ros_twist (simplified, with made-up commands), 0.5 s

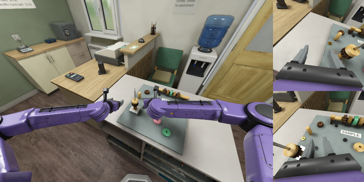R 558 -54 138, 80 8 -59, 11 -99 0, 31. L 538 164 128, 81 -14 -57, -17 -98 0, 67. Base. Camera 133 5 607, 73 5 -68, 6 -100 0

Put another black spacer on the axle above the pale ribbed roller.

right_twist: {linear: {x: 0.140, y: -0.079, z: -0.065}, angular: {x: -0.01, y: -0.05, z: -0.70}}
right_gripper: {position: 0.031}
left_twist: {linear: {x: 0.000, y: 0.000, z: 0.000}, angular: {x: 0.00, y: 0.00, z: 0.00}}
left_gripper: {position: 0.067}
cmd_vel: {linear: {x: 0.000, y: 0.000}, angular: {z: 0.000}}
